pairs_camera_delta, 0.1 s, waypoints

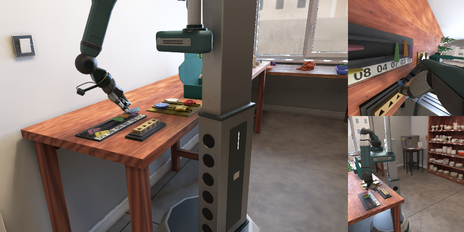R -183 -20 1032, 60 79 -6, 16 -5 99, 0, tips 14 36 125, 16 58 126, 6 43 71. Base. Camera 384, -3 -95 -32

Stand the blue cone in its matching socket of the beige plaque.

position x=+9 y=-14 z=-4 rotation rx=-17.0 ry=-16.9 rz=-16.0 grip=-1 thumb thumb_x=+1 thumb_y=+3 thumb_z=-1 index index_x=+0 index_y=-4 index_z=-1 middle middle_x=+0 middle_y=+0 middle_z=+0 | base forward=+1 left=+0 turn_left=+0.0
